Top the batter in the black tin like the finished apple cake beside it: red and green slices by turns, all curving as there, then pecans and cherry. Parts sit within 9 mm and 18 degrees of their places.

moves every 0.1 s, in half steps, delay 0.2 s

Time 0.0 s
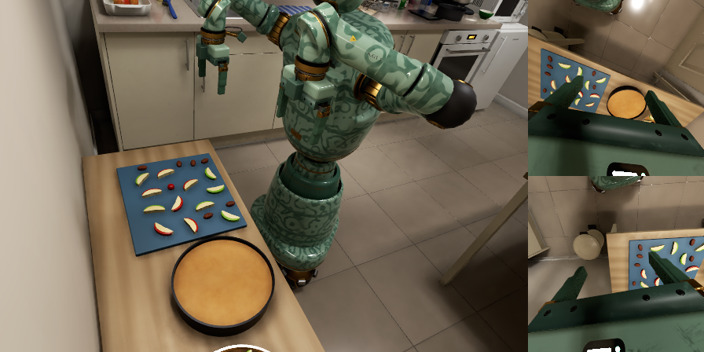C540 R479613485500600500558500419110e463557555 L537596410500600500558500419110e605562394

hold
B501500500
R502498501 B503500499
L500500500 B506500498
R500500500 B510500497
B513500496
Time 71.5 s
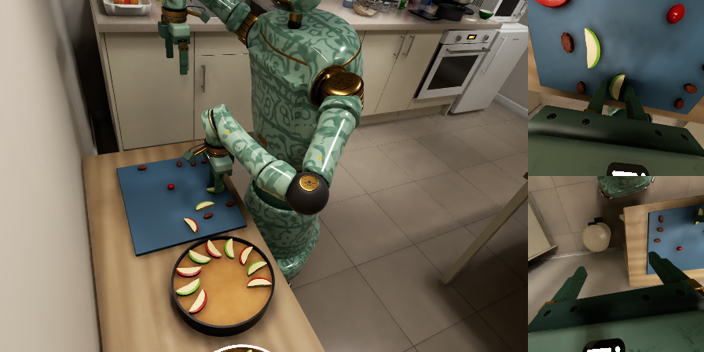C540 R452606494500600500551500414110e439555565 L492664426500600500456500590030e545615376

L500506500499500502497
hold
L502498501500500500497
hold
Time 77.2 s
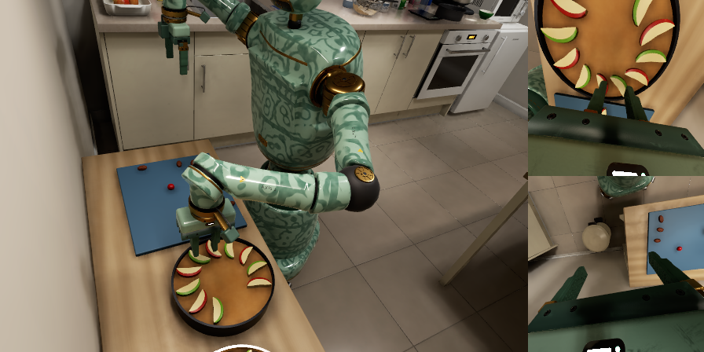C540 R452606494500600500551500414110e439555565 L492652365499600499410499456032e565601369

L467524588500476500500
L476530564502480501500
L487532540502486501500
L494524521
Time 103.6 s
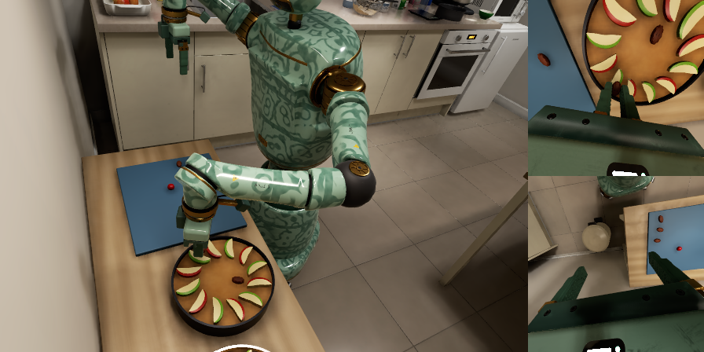C540 R452606494500600500551500414110e439555565 L491653360499600500498500400015e564598369

L511514484
L503508497
hold
hold
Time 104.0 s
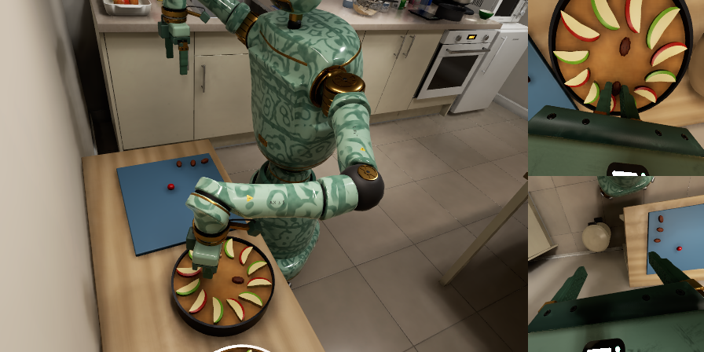C540 R452606494500600500551500414110e439555565 L496657351500600501492501400015e567600369

hold
L501508502
L501516504
L501518504
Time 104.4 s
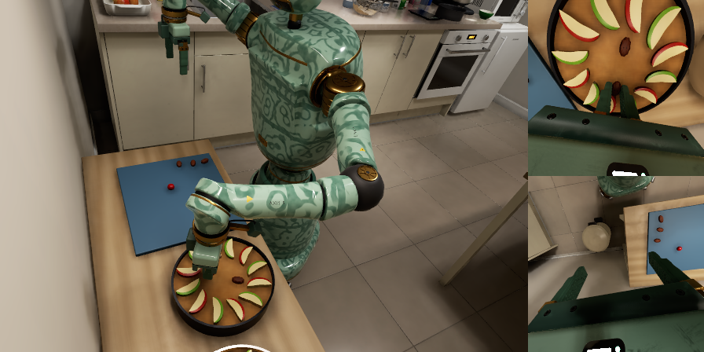C540 R452606494500600500551500414110e439555565 L496657351500600500492500400015e567600369

L501514502
L500508500
L500504500498500499505
hold
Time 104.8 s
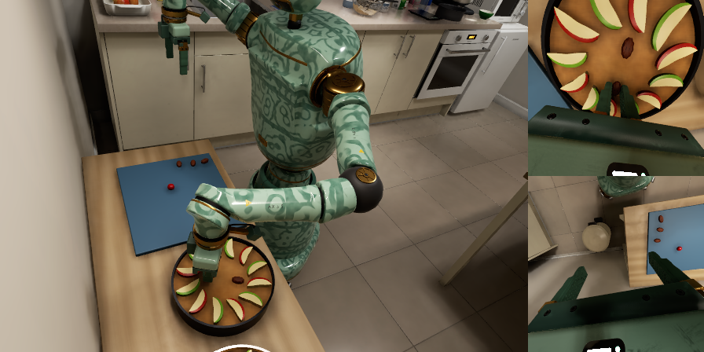C540 R452606494500600500551500414110e439555565 L496661352500600500492500400015e567601369

hold
hold
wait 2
L502480501
L499462502
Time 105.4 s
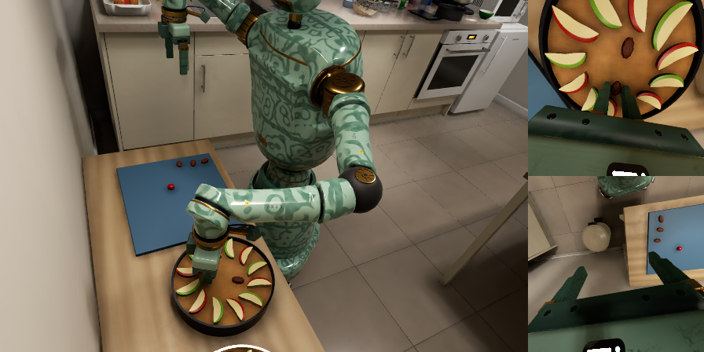C540 R452606494500600500551500414110e439555565 L496661352500600500492500400020e567601369

L494464513500506500500
L490478528500512500506
L482484551500520500500
L474486572502528501500
